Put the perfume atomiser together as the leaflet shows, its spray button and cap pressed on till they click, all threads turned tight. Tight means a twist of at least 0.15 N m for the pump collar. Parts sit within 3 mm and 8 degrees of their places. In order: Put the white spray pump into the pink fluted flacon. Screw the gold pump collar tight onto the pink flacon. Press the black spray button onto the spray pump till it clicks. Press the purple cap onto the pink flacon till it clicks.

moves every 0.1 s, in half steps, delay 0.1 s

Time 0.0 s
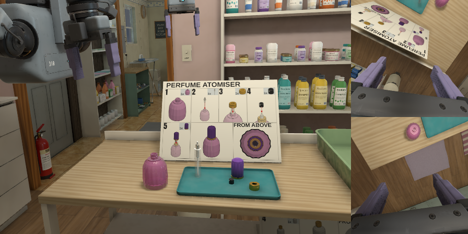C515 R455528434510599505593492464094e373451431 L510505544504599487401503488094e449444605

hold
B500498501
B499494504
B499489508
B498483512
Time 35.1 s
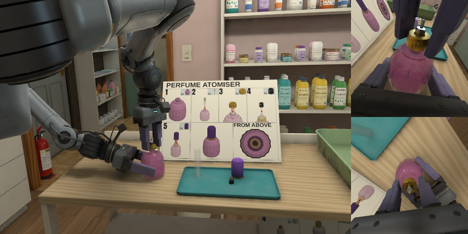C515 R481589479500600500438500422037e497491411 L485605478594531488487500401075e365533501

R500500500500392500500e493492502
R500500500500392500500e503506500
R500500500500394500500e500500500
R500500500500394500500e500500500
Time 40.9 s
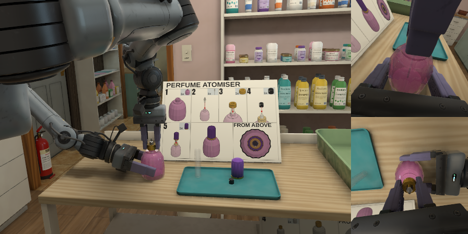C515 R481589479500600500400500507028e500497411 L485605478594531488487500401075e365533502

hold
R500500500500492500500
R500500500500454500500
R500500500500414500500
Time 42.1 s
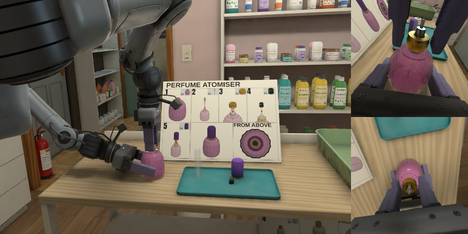C515 R481589479500600500494500400038e496489412 L485605478594531488487500401075e365533501

R500500500500392500500e501498498
R500500500500394500500e500500500
R500500500500394500500e500500500
R500500500500392500500e500500500
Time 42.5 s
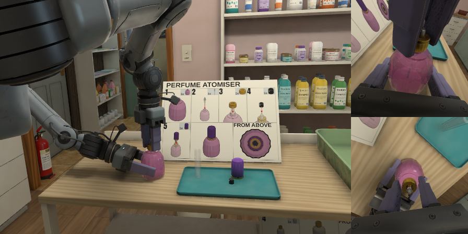C515 R481589478500600500570500428038e496489412 L485605478594531488487500401075e365533502

R500500500500392500500e500500500
R500498500500394500500e501496498
R500500500500392500500e500500500
R502500501500392500500e503504500
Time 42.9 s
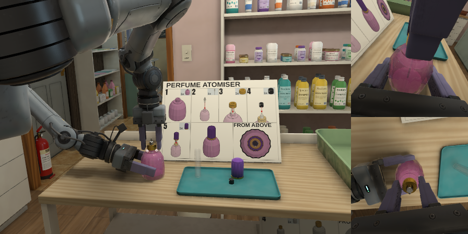C515 R481589478500600500600500503038e496488412 L485605478594531488487500401075e365533502

R500500500500394500500e503504500
R500500500500394500500e501496498
R500500500499392502500e501498498
R500500500500392500500e500500500
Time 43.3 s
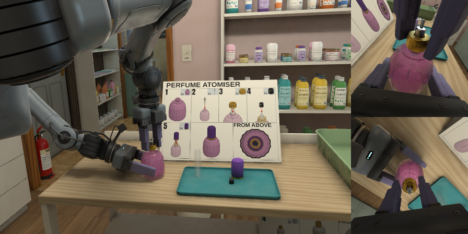C515 R481589478500600500565500576038e496488411 L485605478594531488487500401075e365533501

R500500500500392500500
R500500500500400500500
R502500501500440500500
R500500500500480500500
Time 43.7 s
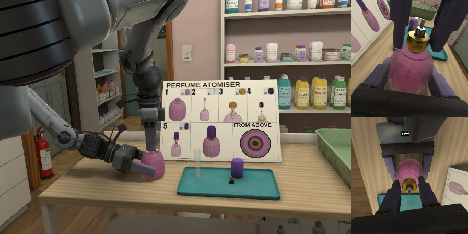C515 R481589479500600500490500600038e495486411 L485605478594531488487500401075e365533502

hold
R500500500500500500462
hold
hold
hold
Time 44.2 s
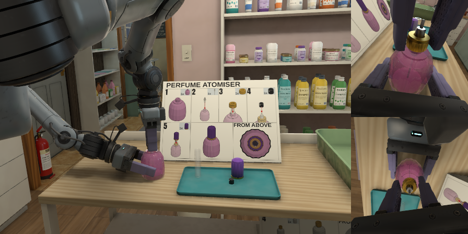C515 R481589479500600500481500598038e494485412 L485605478594531488487500401075e365533502

hold
hold
R500500500500508500500
R500500500500546500500
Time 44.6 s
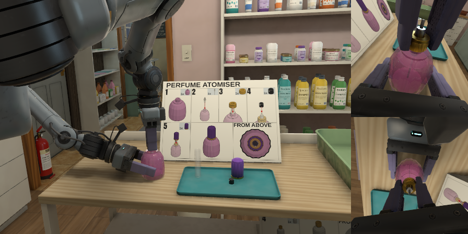C515 R481589479500600500482500598027e494485412 L485605478594531488487500401075e365533502

R500500500500584500500
R500500500500598500500
R500500500500602500500
R500500500500602500500
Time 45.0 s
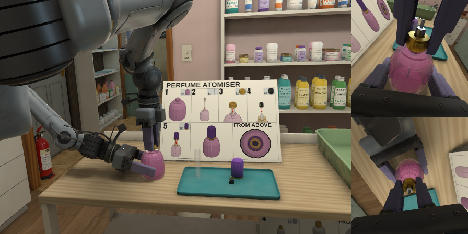C515 R481589478500600500543500590027e496489411 L485605478594531488487500401075e365533502

R500500500500602500500
R500500500500602500500
R500500500502602501500
R500500500500602500500e503512500
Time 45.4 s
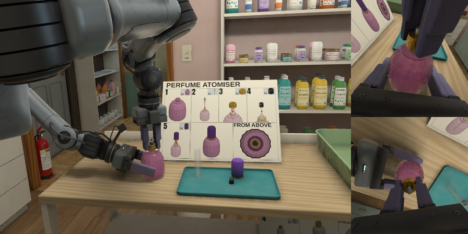C515 R481589478500600500595500533027e499496411 L485605478594531488487500401075e365533502

R500500500500602500500e500496500
R500500500501604498500e497492500
R500500500500604500500
R500500500500602500500e500502500
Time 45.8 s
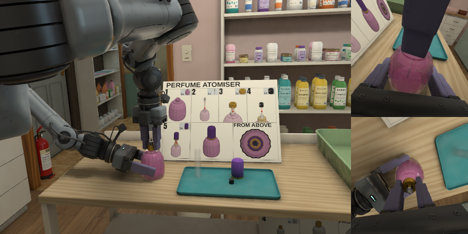C515 R481590478500600500589500455027e499496411 L485605478594531488487500401075e365533502

R500500500500602500500e500494500
R500500500500602500500e500500500
R500500500500602500500e500502500
R500500500500604500500e500500500
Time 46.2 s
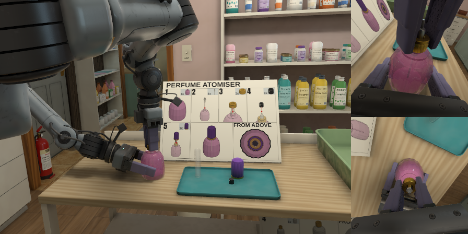C515 R481590478500600500540500409027e499497411 L485605478594531488487500401075e365533502

R500500500500604500500e500502500
R500500500500602500500e497502500
R500500500500602500500e497494500
R500500500500602500500
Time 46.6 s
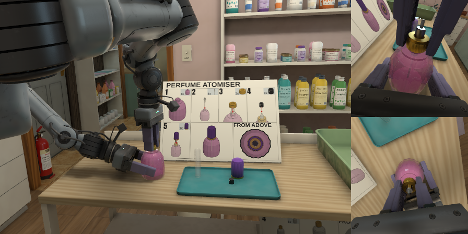C515 R481590479499600500454500411027e499497411 L485605478594531488487500401075e365533501

R500500500500604500500e500502500
R500500500500604500500e500494500
R500500500500596500500e500500500
R500500500500560500500
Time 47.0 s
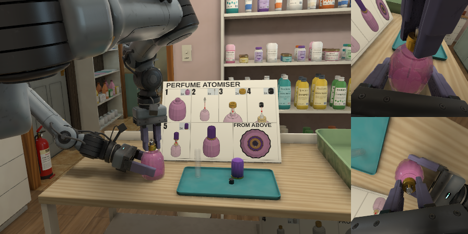C515 R481590479500600500408500461028e500497411 L485605478594531487486500401075e366532502

R500500500500522500500
hold
hold
R500500500500528500500e500496500
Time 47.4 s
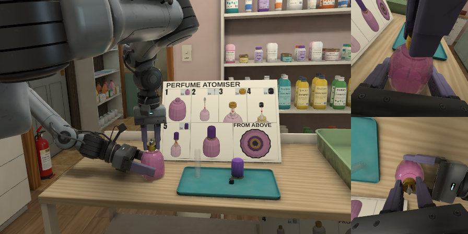C515 R481590479500600500401500486028e500498411 L485605478594531487487500401075e366532502

R500500500500554500500
R500500500500560500500e497504500
R500500500500558500500
R500500500500538500500
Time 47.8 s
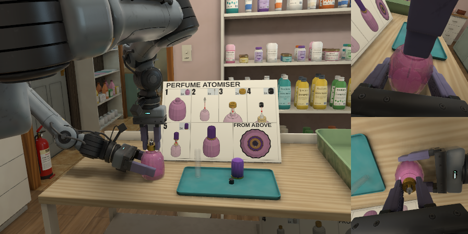C515 R481590479500600500402500522028e500498411 L485605478594531487486500401075e366532502

hold
hold
R500500500500502500517
hold
hold
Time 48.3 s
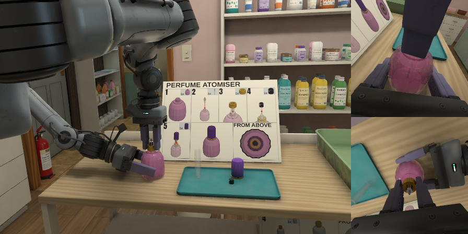C515 R481590479500600500406500533028e500499411 L485605478594531487487500401075e366532502

hold
hold
hold
R500498500
R500486500e501482498
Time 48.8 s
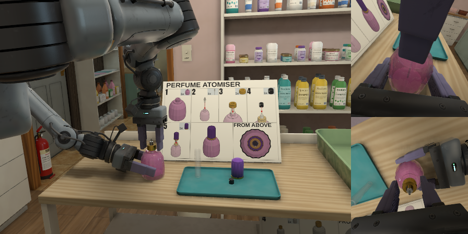C515 R481590478500600500406500533045e500499411 L485605478594531488487500401075e365533501

R500468500e496464499
R500446500e499452494
R500426500e495440493
R502416501e492434491
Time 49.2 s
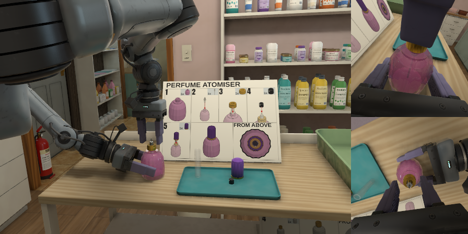C515 R481583478500600500406500533045e500492410 L485605478594531488487500401075e365533502

R501420498500496500494e489432489
R513440493504478495500e503440480
R527466488507458491500e519454472
R539498482510442490500e537470466
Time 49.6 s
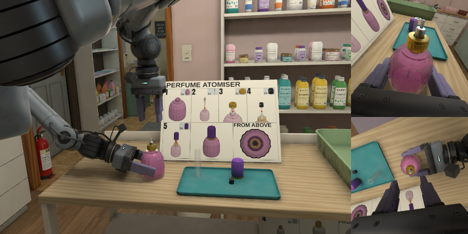C515 R482566478502600502403501526045e499477407 L485605478594531488487500401075e365533501

R546522480513430487500
R547532479512426484500
R546532480514426483500
R547532479512426481500e539486460
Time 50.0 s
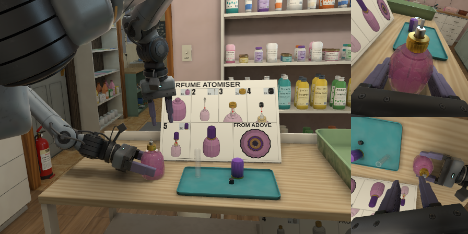C515 R491569474508599513404511476039e508473399 L485605478594531488487500401075e365533502

R546532477510426480500e532484462
R546532477510426477500e528488464
R547532479511428473500e537504463
R547530479509430469500e555530456
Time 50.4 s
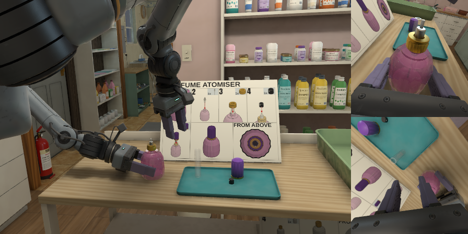C515 R502576469512595528435528430039e516470390 L485605478594531488487500401075e365533502

R546530477508430468500e566554448
R547532476507430465500e563558443
R547532479507432462500e554552441
R547530479505434461500e548552439
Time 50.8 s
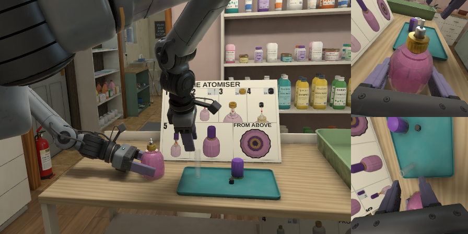C515 R512583464516590542489543411039e529479379 L485605478594531488487500401075e365533502

R546530477505434458500e543550435
R546530477505436455500e540556430
R546530477504436452500e536562429
R546530477503438451500e529564421
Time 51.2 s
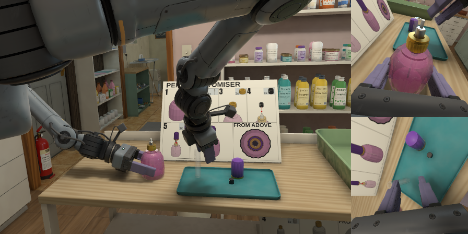C515 R523590459519582554546541421039e539491365 L485605478594531488487500401075e365533502

R547530479504442450500e522552433
R544530479505444451500e515542436
R539524480505448455500e510548432 Le500498500
R530518485502460466500e506546444
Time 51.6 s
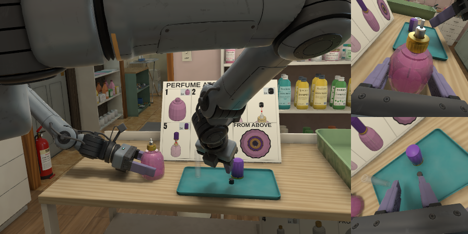C515 R533597454522572566587517453039e543503350 L485605478594531488487500401075e365533502

R519512492502474478500e502532461
R507506498503488490500
R501502498501496496500
hold
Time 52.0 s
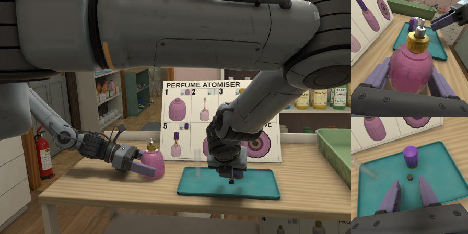C515 R538599452520567571596500472039e544510341 L485605478594531488487500401075e365533502

hold
R503508510
R506520522
R511530534
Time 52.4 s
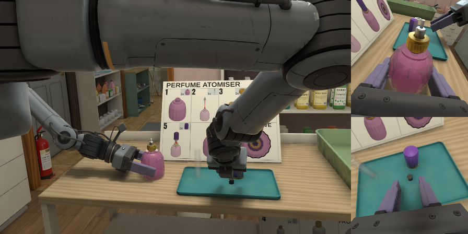C515 R538600453520568571596500473039e544510342 L485605478594531488487500401075e365533502

R512536540
R510530533
R506522522
R504510511
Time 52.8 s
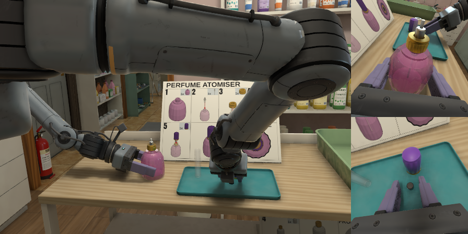C515 R540607460520568571596500473039e542515351 L485605478594531488487500401075e365533502

hold
hold
R500500500500500500461
hold
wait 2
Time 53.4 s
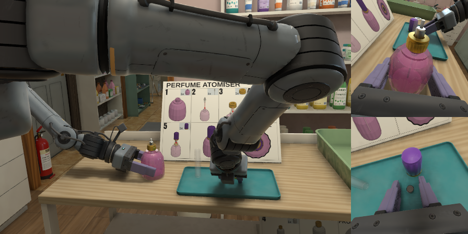C515 R540609462520568571596500473039e542516352 L485605478594531488487500401075e365533502

hold
hold
hold
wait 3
R500486500
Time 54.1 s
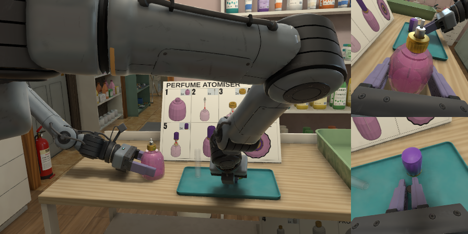C515 R540609462520568571596500473014e542516352 L485605478594531488487500401075e365533502

R500468500
R503446500
R497430500
R485426503e507454488
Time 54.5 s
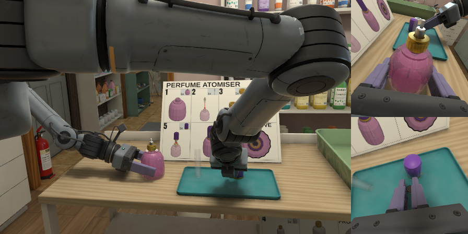C515 R540602462520567571596500473014e543512350 L485605478594531488487500401075e365533502

R467430507500496500500
R440446511500492500500
R416464513499490502500
R404470516500490500500
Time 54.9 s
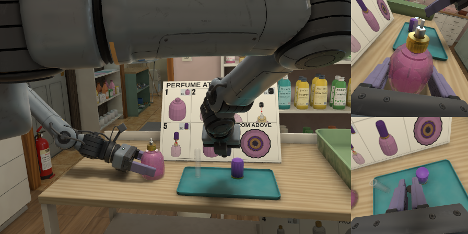C515 R533587463518567572597500476014e544504349 L485605478594531488487500401075e365533502

R402470517500490500500e494486541
R404470519500490500500e489482547
R405470517500488500500e487484546
R405470514500488500500e485482549
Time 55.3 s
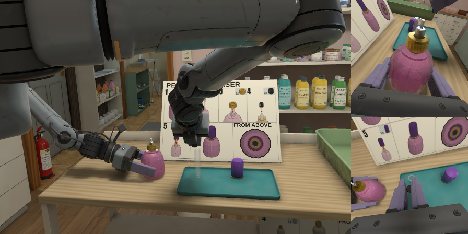C515 R511580467512567573599500484014e542501357 L485605478594531488487500401075e365533502

R406468516500490500500
R409472515499490502500
R418474514500490500500
R439480510500492500500
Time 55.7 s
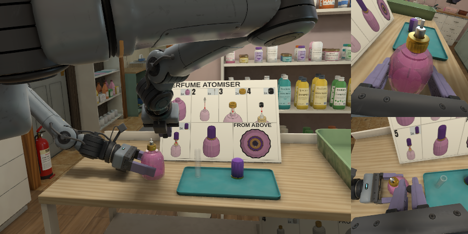C515 R490573470506567574600500492014e538498369 L485605478594531488487500401075e365533502

R462488506
R482494504500498500500
hold
hold
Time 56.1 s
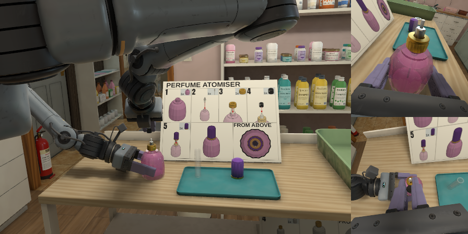C515 R480570471503567574600500496014e535496375 L485605478594531488487500401075e365533502

hold
R501504511
R501510524
R500514538
